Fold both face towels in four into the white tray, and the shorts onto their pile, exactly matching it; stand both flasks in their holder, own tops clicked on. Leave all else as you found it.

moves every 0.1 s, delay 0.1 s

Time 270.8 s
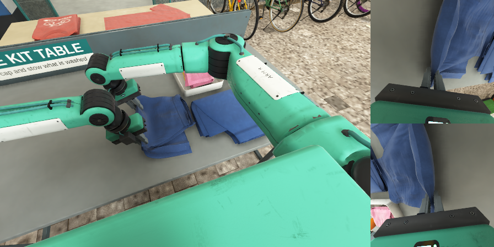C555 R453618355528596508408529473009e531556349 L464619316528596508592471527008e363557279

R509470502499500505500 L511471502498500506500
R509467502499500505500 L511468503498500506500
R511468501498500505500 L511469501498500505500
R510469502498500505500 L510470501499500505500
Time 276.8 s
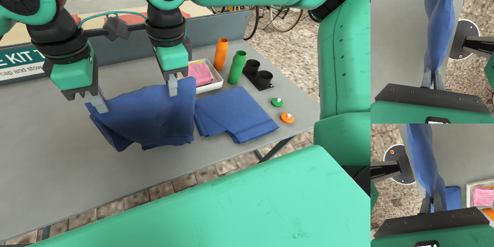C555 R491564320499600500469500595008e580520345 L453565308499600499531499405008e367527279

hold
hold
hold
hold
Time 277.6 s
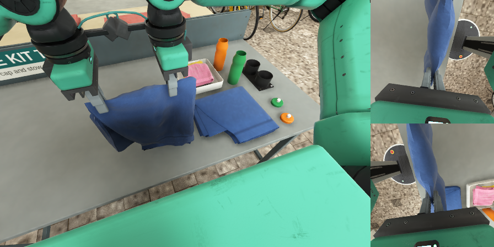C555 R491564320499600500469500595008e580520345 L453565308499600499531499405008e367527279

hold
hold
hold
hold
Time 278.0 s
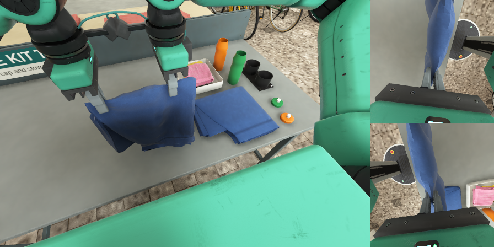C555 R491564320499600500469500595008e580520345 L453565308499600499531499405008e367527279

hold
hold
hold
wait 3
B499498500
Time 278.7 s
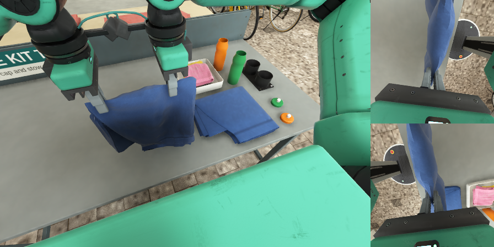C555 R491564320499600500469500595008e580520345 L453565308499600499531499405008e367527279

B496491501
B491483502
B486474502
B482466503
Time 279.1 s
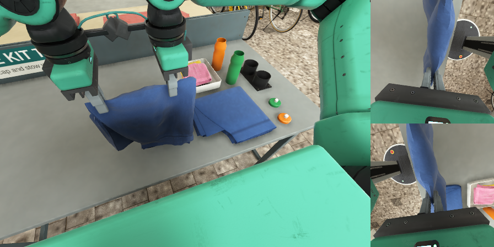C555 R491564320500600500469500595008e581519345 L453565308500600499531499405008e368527279

B479458504
R502499500 L502499499 B476452505
B473446505
B471442506
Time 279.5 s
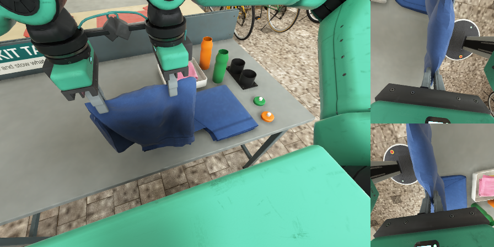C555 R491564320500600500469500595008e581519345 L453565308500600499531499405008e368527279

B470440506
B469438506
B469438505
B469438506
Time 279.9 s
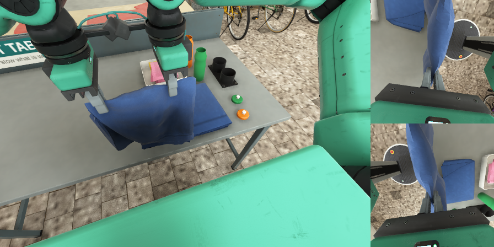C555 R491564320499600500469499595008e580520345 L453565308499600499531499405008e367527279

B470440506
B472444505
B474448504
B477455505
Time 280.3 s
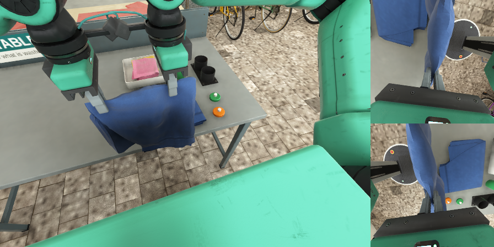C555 R491564320499600500469499595008e579520345 L453565308499600499531499405008e366527279

B481462504
B484468503
B488477502
B492485501
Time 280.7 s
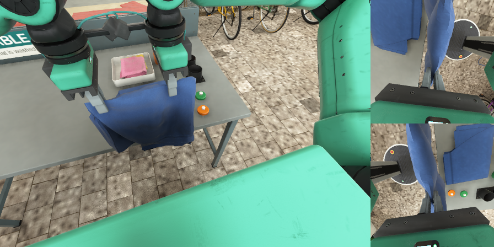C555 R491564321499600500469500595008e579520345 L453565308499600499531499405008e366527279

hold
hold
hold
B500499500
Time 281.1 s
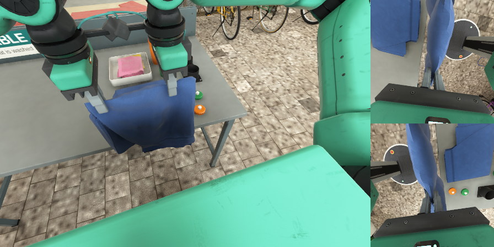C555 R491564321500600500469500595008e580520345 L453565308500600499531499405008e367527279

hold
hold
hold
hold
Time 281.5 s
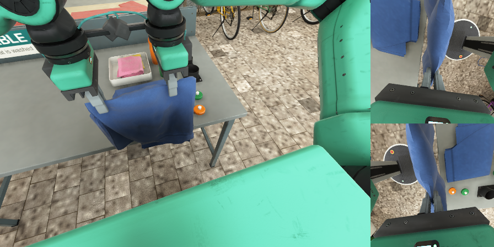C555 R491564320499600500469499595008e580520345 L453565308499600499531499405008e367527279

hold
hold
hold
hold
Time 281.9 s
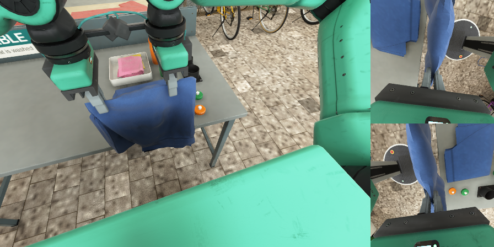C555 R491564320499600500469500595008e580520345 L453565308499600499531499405008e367527279

hold
hold
hold
hold
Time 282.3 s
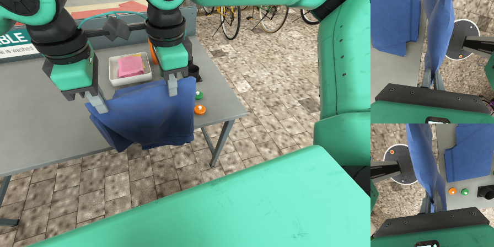C555 R491564320499600500469500595008e580520345 L453565308499600499531499405008e367527279

hold
hold
hold
hold
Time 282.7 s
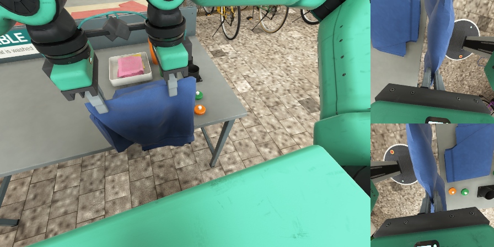C555 R491564320499600500469500595008e580520345 L453565308499600499531499405008e367527279

hold
hold
hold
hold
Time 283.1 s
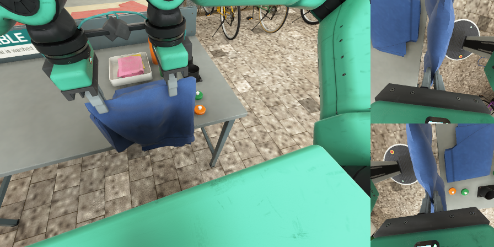C555 R491564320499600500469500595008e580520345 L453565308499600499531499405008e367527279

hold
hold
hold
hold
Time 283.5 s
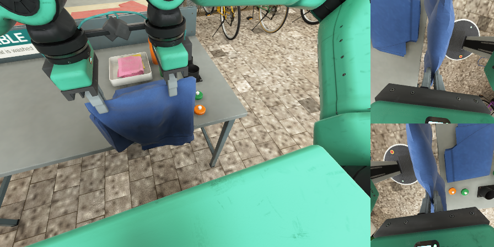C555 R491564320499600500469500595008e580520345 L453565308499600499531499405008e367527279

hold
hold
hold
hold
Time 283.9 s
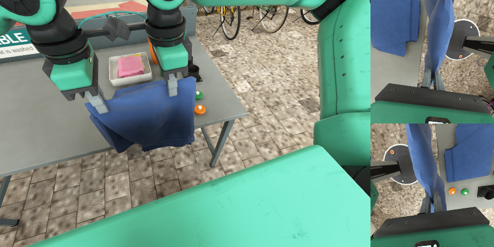C555 R491564320499600500469500595008e580520345 L453565308499600499531499405008e367527279

R501506499 L500506499
R501514499 L500514499
R500522499 L500522499
R500525500 L500525500
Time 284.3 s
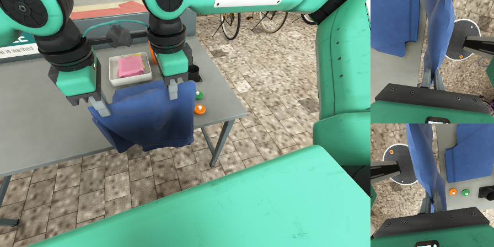C555 R491570321499600500469499595008e580523346 L453571308499600499531499405008e366530280

R500525500 L500525500
R500523501 L500523501501500500500
R500520501 L499520501
R500517502500500499500 L499518502
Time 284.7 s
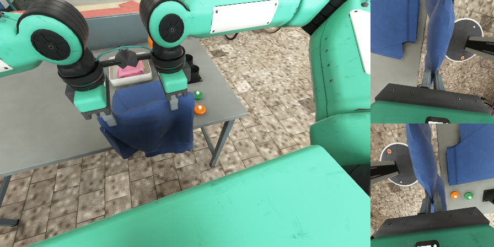C555 R491580321499600500469500595008e580529348 L453581309499600500531500405008e365537280

R500514503e499506502 L499514503500500499500
R499512505e499504501 L498511504
R497508509499500500500 L496508508499500499500
R495506514498500500500 L495507514498500499500
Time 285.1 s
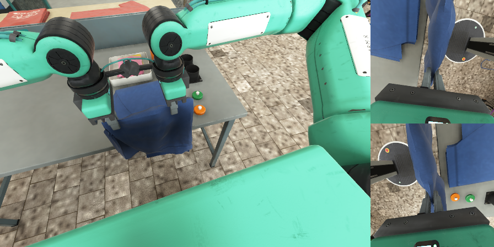C555 R490586324500600499469501595008e579531349 L452587311501600499531499405008e365541280

R494505520498500499500 L494505520497501499500e501504502
R493505523 L493505523497501499500
R493505522499501499500 L493504522498500499500
R494504519499501500500 L494504519498500500500
